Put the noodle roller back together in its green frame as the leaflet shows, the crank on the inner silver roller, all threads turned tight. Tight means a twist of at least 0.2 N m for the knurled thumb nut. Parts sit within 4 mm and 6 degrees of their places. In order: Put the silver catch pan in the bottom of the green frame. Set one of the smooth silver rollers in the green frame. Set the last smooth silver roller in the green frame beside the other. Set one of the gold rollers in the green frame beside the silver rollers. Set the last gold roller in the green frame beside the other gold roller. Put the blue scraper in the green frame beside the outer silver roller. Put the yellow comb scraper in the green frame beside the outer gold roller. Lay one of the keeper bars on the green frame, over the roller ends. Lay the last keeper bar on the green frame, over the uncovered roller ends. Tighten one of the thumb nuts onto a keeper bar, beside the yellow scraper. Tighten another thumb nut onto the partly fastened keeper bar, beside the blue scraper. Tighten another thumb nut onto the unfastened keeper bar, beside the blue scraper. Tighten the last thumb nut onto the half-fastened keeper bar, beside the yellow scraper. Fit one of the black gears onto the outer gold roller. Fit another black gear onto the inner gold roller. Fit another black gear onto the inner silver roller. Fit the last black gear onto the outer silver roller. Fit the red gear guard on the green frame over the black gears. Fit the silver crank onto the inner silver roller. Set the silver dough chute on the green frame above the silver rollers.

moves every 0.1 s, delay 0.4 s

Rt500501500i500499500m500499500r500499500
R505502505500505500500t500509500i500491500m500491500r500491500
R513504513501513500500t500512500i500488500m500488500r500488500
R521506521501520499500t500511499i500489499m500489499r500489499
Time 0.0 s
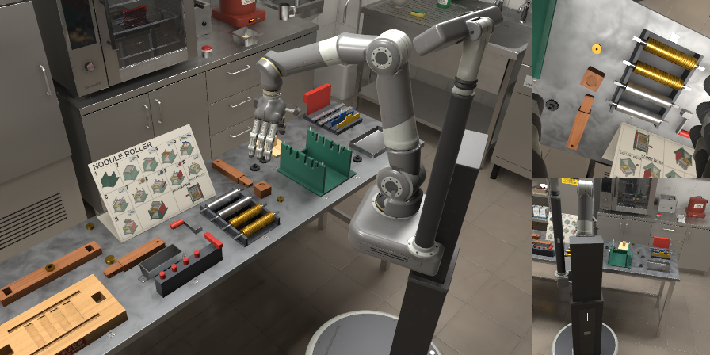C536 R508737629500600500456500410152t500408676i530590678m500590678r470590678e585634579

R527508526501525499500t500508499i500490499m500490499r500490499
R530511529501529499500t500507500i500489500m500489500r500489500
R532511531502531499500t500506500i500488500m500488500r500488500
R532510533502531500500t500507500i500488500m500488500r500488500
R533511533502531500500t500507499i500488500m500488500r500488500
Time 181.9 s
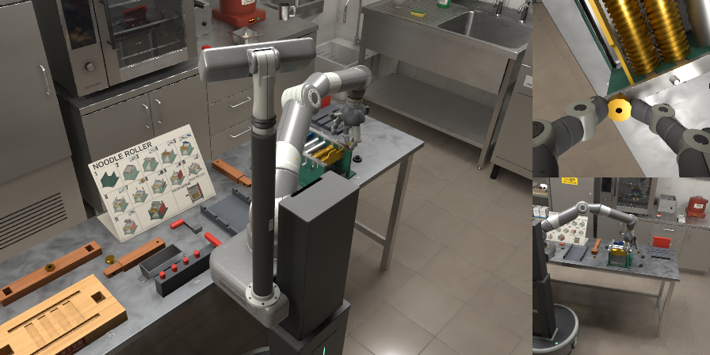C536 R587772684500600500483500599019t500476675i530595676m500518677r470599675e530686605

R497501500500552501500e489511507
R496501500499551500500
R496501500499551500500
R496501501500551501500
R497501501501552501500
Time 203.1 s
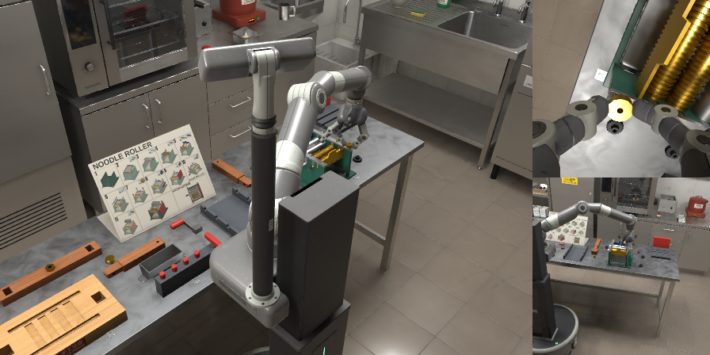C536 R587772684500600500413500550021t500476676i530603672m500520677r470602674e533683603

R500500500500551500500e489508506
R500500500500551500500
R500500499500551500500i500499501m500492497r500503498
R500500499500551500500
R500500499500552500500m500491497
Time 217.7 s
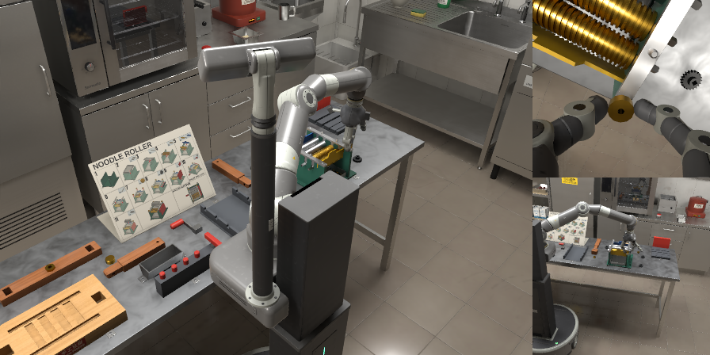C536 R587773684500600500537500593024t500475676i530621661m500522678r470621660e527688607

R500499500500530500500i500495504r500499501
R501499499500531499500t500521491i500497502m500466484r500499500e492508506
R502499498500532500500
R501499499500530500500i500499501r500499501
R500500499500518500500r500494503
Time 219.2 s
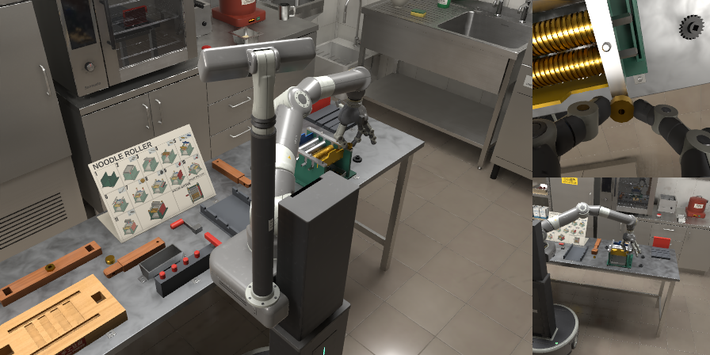C536 R587773684500600500588500547019t500478675i530608670m500520677r470599675e523692609

Rt500498500m500502500r500501499
Rt500498500m500502500
Rm500501500
hold
hold
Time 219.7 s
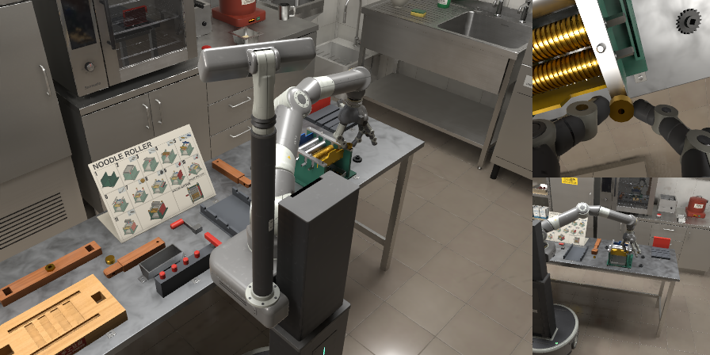C536 R587773684500600500592500540021t500477675i530608670m500521677r470600675e523693610

hold
R500495499
R500488499
R499480498
R498475497t500499500i500503498m500501500r500505498
R497469494t500498500i500509493m500502500r500514492
R496463492i500512491r500516490
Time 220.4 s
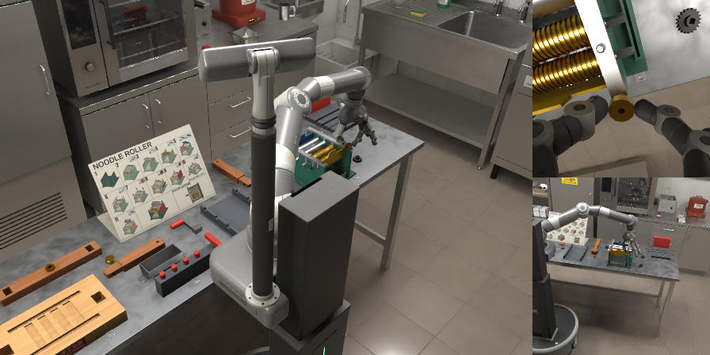C536 R587773684500600500592500539025t500475675i530608670m500523678r470600674e523692609

R495459490r500516488
R494457489t500499500r500512490
R495458489i500505496r500508493
R495461489i500505495m500501500r500505496
R496467491
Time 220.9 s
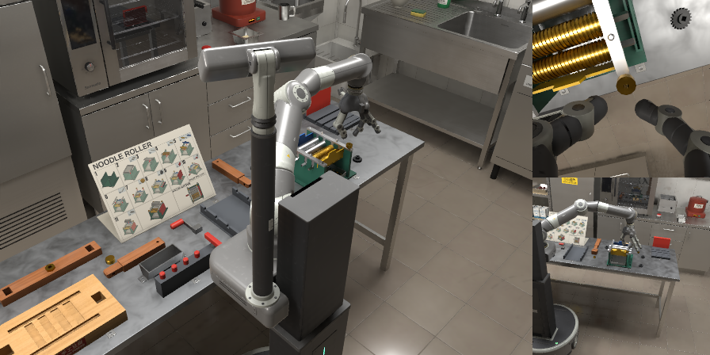C536 R586758682501600500592499539028t500473675i530613667m500525678r470611668e521685606

R496474493i500504496r500501499
R498486496i500503497
R499495499i500503497
hold
Ri500503497
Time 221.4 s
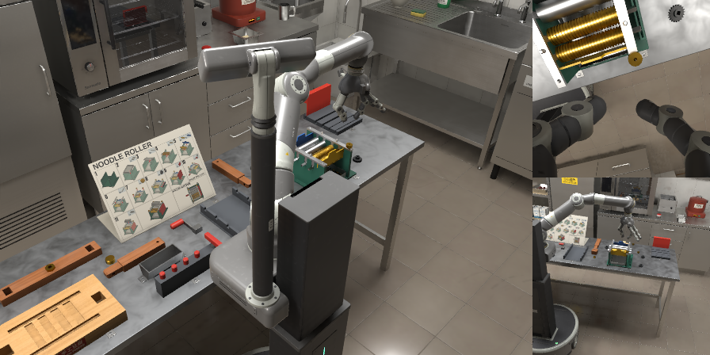C536 R583736676501600501592499539030t500472675i530620661m500526678r470625657e519674600

Ri500506494
B500500503
Ri500507494 B500500509
B500500517
Ri500503497 B500500524
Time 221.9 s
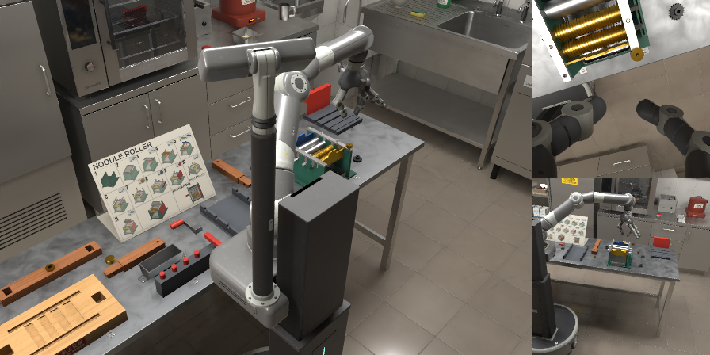C536 R583732675500600500592500539030t500472675i530618663m500526678r470624657e520672599

R499500500i500503497 B500500530
R499500500 B500500536
Ri500505496 B500500542
R499500500 B500500549
R499500500i500503497 B500500554
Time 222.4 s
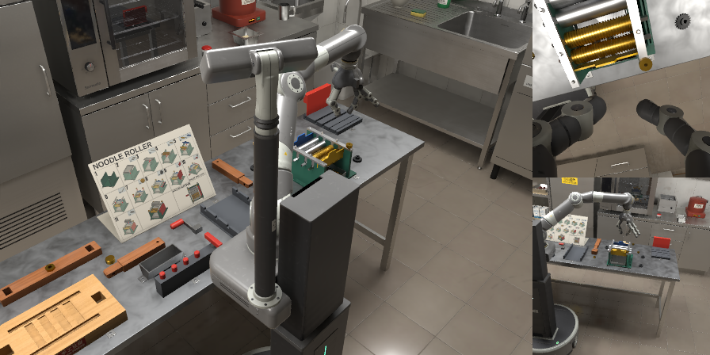C536 R575732678500600500590500544030t500472675i530623659m500526678r470624657e516672599

B500500559
R499499500 B500500563
B500500567
B500500571
B500500575
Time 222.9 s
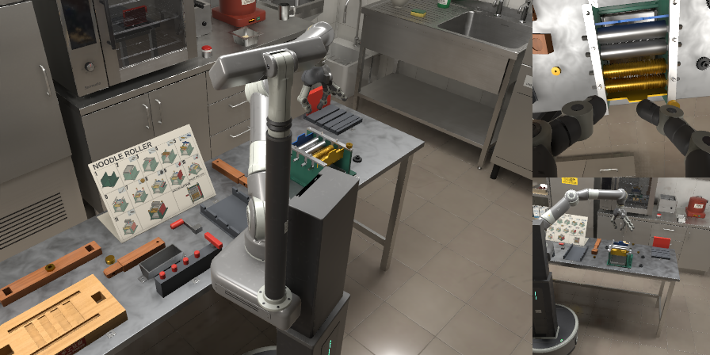C536 R541732685500600500580500560030t500472675i530625657m500526678r470624657e496672596

B500500577
B500500580
B500500582
R499500499 B500500583
B500500583
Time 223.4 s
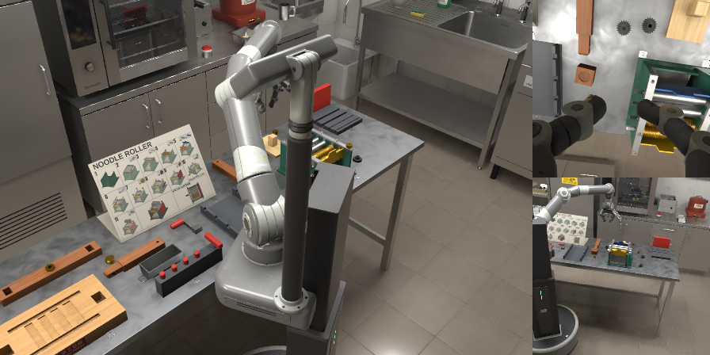C536 R499732686500600500563500577030t500472675i530625657m500526678r470624657e478673590

B500500584
B500500584
B500500582
B500500580
B500500578
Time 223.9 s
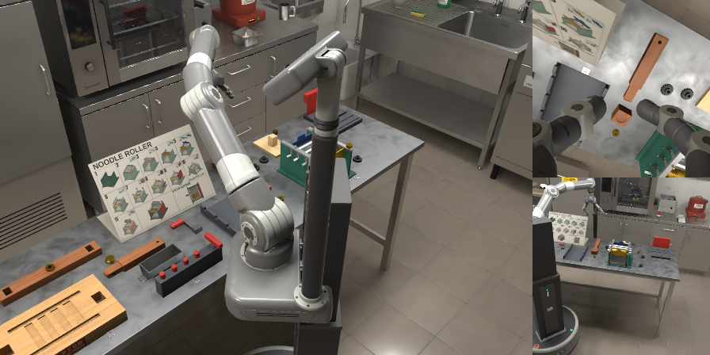C536 R445732671500600500536500593030t500472675i530625657m500526678r470624657e455672573

B500500576
B500500573
B500500568
R501500501 B500500564
B500500560
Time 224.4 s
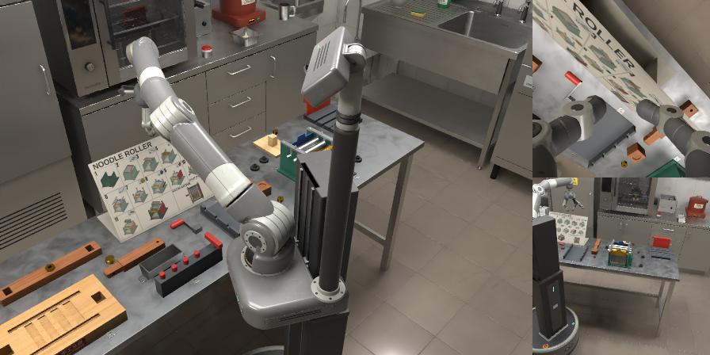C536 R399732641501600500506500600030t500472675i530625657m500526678r470624657e439672551

B500500555
B500500549
B500500543
B500500538
R501499501 B500500532
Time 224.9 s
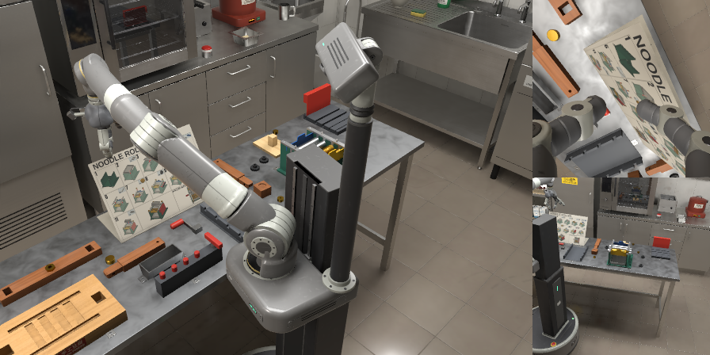C536 R369732606500600500480500598030t500472675i530625657m500526678r470624657e431673529

B500500525
B500500518
R501500501 B500500511
B500500505
R500500501 B498500501
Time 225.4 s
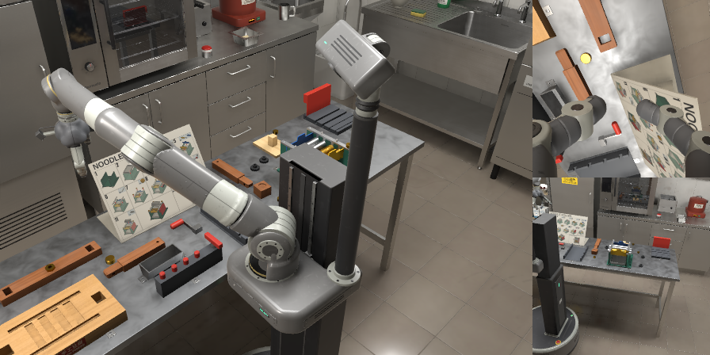C536 R356732581500600501465500594030t500472675i530625657m500526678r470624657e429672515

B493500499
B487500499
B482500499
B477500499
B472500499
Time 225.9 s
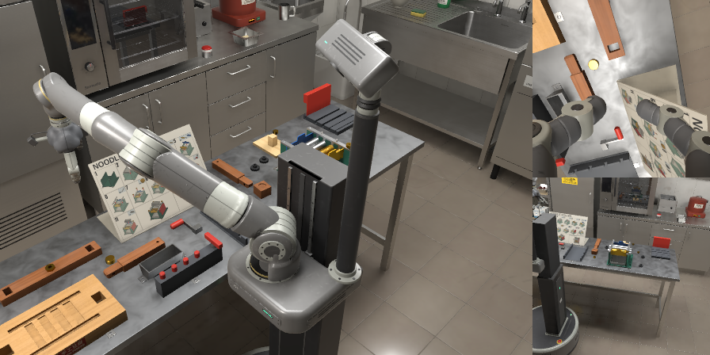C536 R354732575500600501461500592030t500472675i530625657m500526678r470624657e429672512

B467500499
B462500499
B457500499
B453500500
B449500499
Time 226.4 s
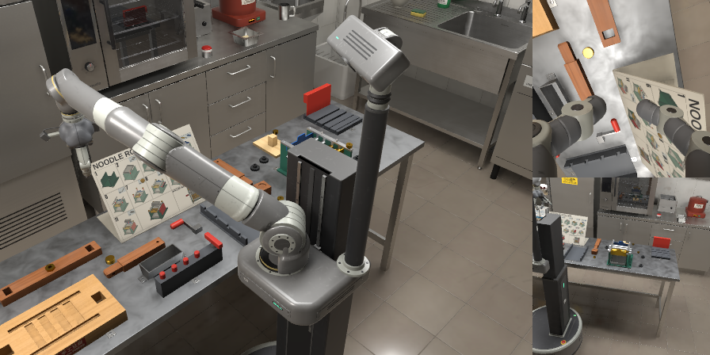C536 R361732583500600501461500592030t500472675i530625657m500526678r470624657e437673520

B445500499
B441500499
B438500499
B435500499
B433500499
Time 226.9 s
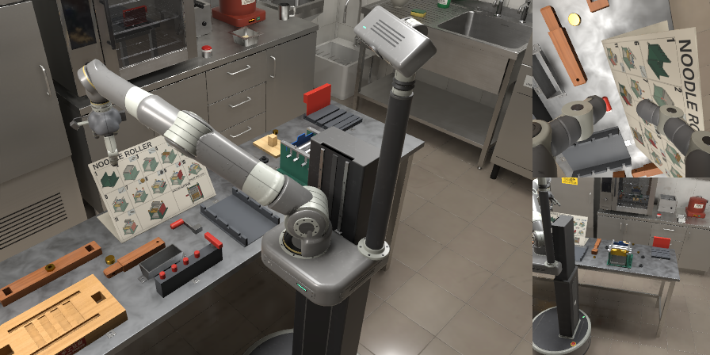C536 R379732600500600500462500592030t500472675i530625657m500526678r470624657e454673536

B431500498
B430500498
B428500498
B427500499
B426500499
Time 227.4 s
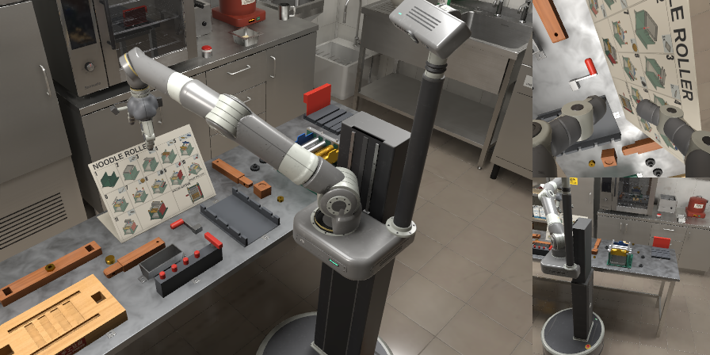C536 R405732624500600500462500592030t500472675i530625657m500526678r470624657e480673560

B427500499
B427500498
B428500498
B429500498
B430500499
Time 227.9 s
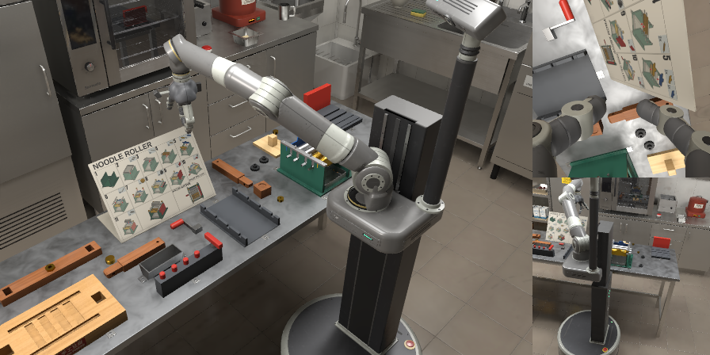C536 R434732653500600500462500593030t500472675i530625657m500526678r470624657e509672588

B431500499
B434500499
B437500498
B440500499
B443500499
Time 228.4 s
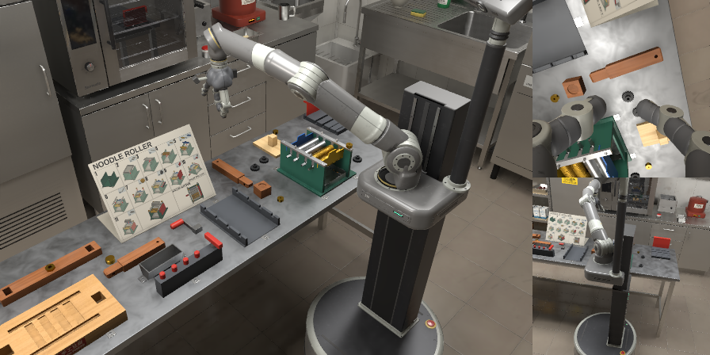C536 R464732680500600500463500593030t500472675i530625657m500526678r470624657e538672615

B447500499
B452500499
B456500499
B459500499
B464500499
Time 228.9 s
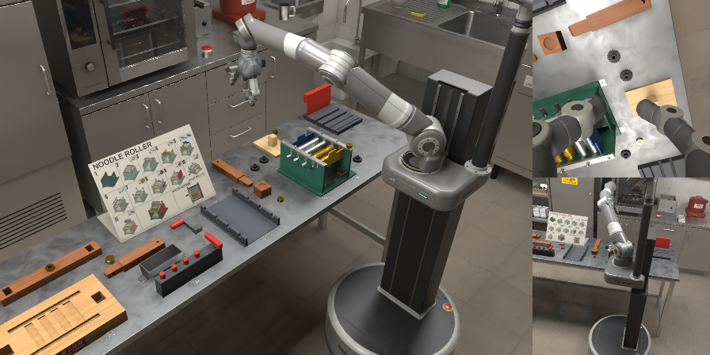C536 R489732704500600500463500593030t500472675i530625657m500526678r470624657e563672639

B469500499
B474500500
B480500500
B485500500
B490500500
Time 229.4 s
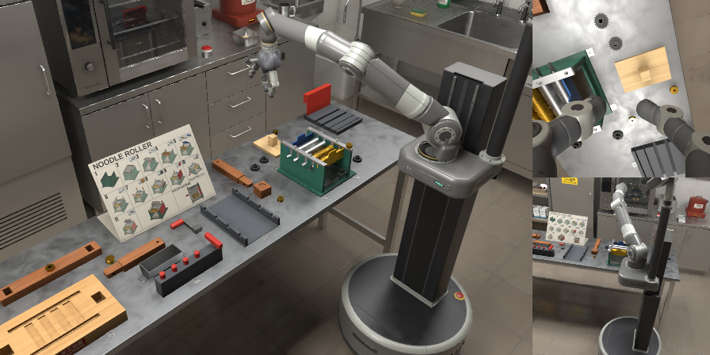C536 R507732721500600500464500593030t500472675i530625657m500526678r470624657e581672655

hold
B499500497
B500500490
B501500481
B501500472
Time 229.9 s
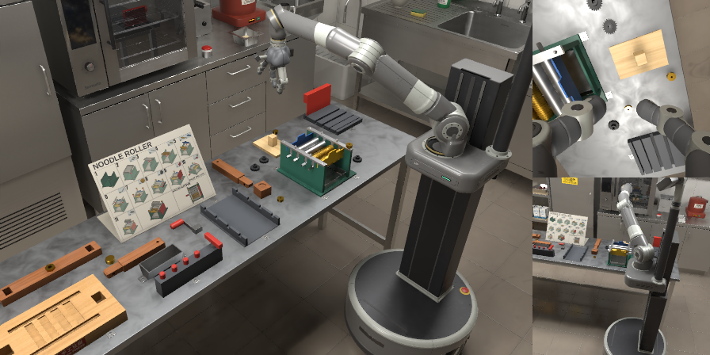C536 R515732728500600500464500593030t500472675i530625657m500526678r470624657e588672662

R501500501 B500500464
R501500501 B500500456
B500500449
B500500442
R500500500 B500500436
